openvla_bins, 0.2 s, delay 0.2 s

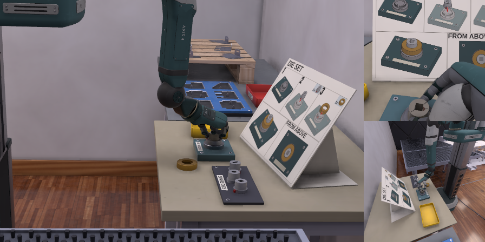R 97 41 1720, 5 57 82, 99 8 -12, 13, tips 15 26 124, 15 66 125, 6 44 68. Camera 600, 4 -96 -29

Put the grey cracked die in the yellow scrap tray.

129 114 126 128 127 128 0 128 128 128 128 128 128 128 128 127
